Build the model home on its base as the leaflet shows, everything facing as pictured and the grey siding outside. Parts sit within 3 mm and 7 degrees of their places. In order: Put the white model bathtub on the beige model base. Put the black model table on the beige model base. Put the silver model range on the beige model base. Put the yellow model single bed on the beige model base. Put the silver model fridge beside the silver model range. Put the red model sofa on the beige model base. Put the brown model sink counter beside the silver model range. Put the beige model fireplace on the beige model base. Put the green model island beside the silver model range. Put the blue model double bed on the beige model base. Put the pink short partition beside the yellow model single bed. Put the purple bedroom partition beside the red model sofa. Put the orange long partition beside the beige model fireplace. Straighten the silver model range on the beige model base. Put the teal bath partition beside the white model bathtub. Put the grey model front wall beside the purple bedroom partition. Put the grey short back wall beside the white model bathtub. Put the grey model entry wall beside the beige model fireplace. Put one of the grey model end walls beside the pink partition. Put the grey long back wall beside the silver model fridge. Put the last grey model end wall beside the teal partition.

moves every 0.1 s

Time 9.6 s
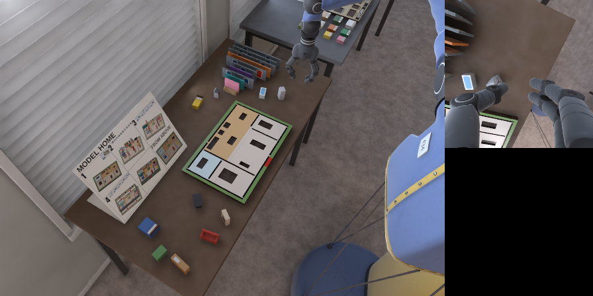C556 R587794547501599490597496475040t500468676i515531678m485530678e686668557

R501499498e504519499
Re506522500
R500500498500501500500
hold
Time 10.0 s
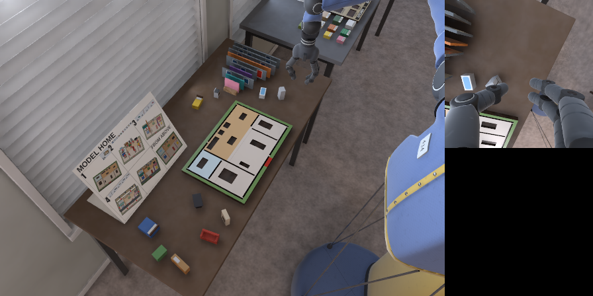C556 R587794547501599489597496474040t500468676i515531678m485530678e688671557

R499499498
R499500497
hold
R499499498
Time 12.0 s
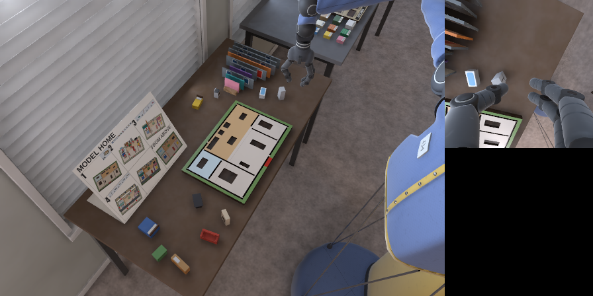C556 R582795544502600491597496475040t500468676i515531678m485530678e684681557

R496496498
R496497498e494498502
R497498498
R496497498501499500500
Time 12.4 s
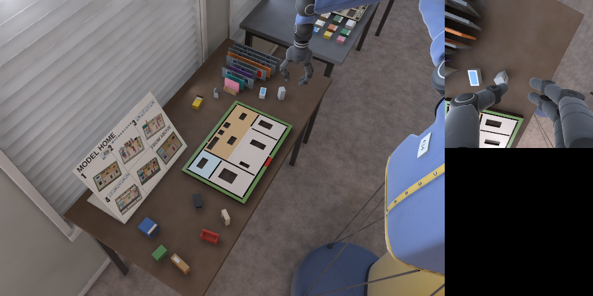C556 R580794544503600492597496476040t500468676i515531678m485530678e682681558

R496497498e495499502
R497497498e495495502
R496495499501500500500e495495502
R496495499501499500500e494496502
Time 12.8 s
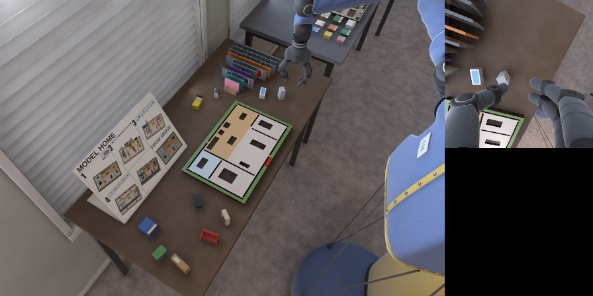C556 R578794544503600493597496477040t500468676i515531678m485530678e680681558

R496495499501499500500
R496495499
R497496499501500500500
R498496499
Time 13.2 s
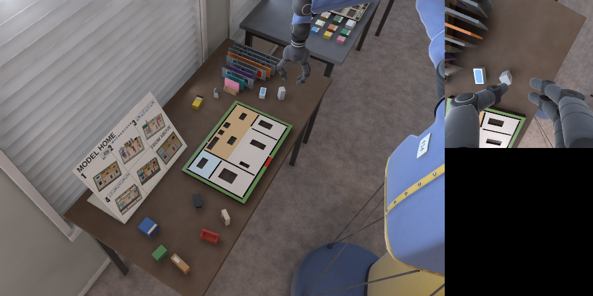C556 R577793544503600494597496477040t500468676i515531678m485530678e678680558

R498496499501499500500e496498501
R498496499e495497502
R498495499501500500500e495498501
R498495500502500500500e496499501
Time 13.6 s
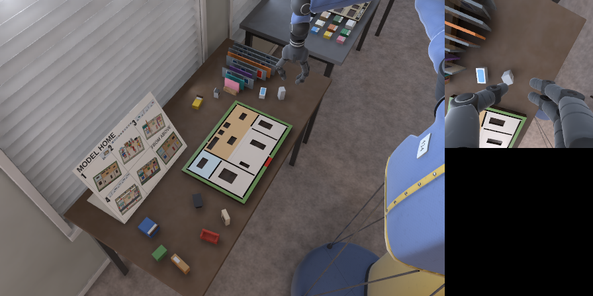C556 R575791544503600495597496478040t500468676i515531678m485530678e677679558

R499496500
R499496499501499500500
R499496499
R498496500
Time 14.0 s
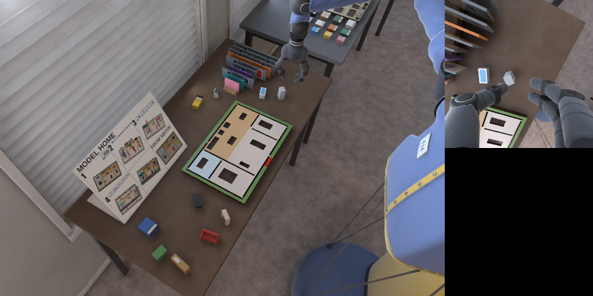C556 R575790545503600497598496479040t500468676i515531678m485530678e676679559

R498496500501500499500
R499496499e496497501
R499497499e497497501
R499496499e499497501
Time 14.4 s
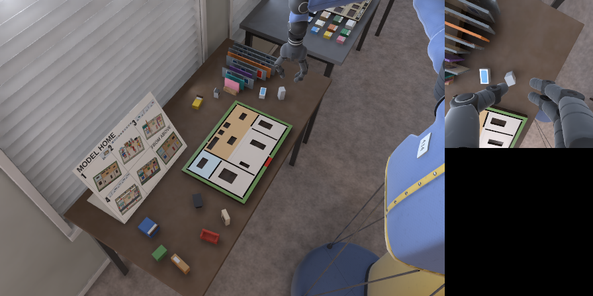C556 R574790545504600498598496479040t500468676i515531678m485530678e674678559

R499497499501499500500
R499496500
R499497499
R500497499
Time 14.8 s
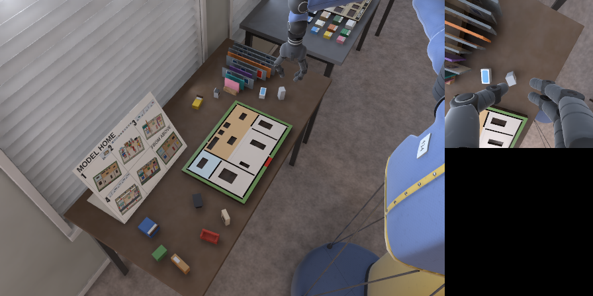C556 R573789546504600498598496480040t500468676i515531678m485530678e674678559

R500497499
R500497499501500500500
hold
R500498499
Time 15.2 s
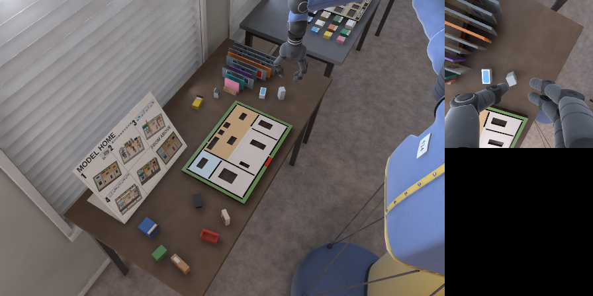C556 R573788546504600499598496480040t500468676i515531678m485530678e673678559

hold
hold
hold
R495498499
R487498499
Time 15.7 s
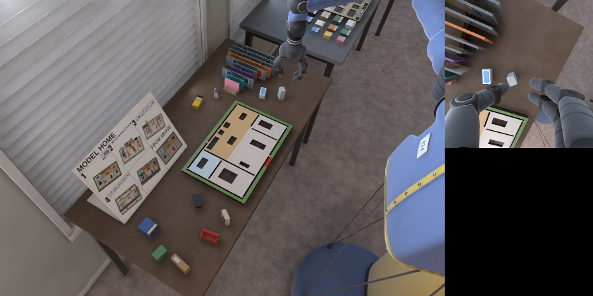C556 R572788546504600499598496480040t500468676i515531678m485530678e672678559

R478498499e478500502
R470499499e470500502
R461502499e462504501
R457507499e456506500
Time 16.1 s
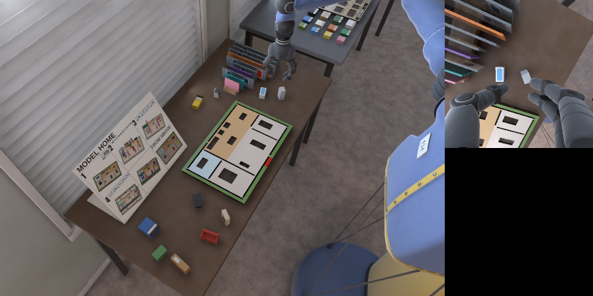C556 R558789546504600499598496480040t500468676i515531678m485530678e659679559

R464520499
R475533500
R488536500
R496530499
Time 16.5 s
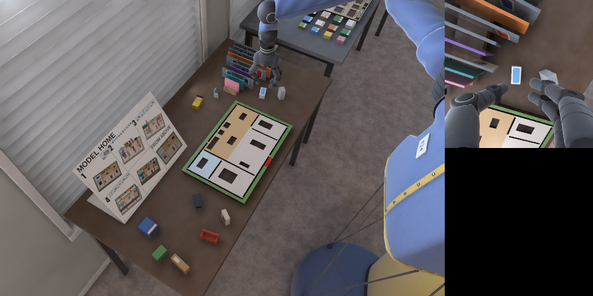C556 R546802546505600499598495480040t500468676i515531678m485530678e645683558

R501522498
R502514498
R501507499
hold
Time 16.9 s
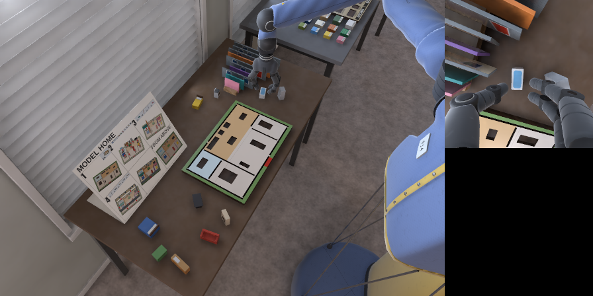C556 R546810546504600499598496480040t500468676i515531678m485530678e643686558

hold
hold
hold
R501506500
R501514502501499501500
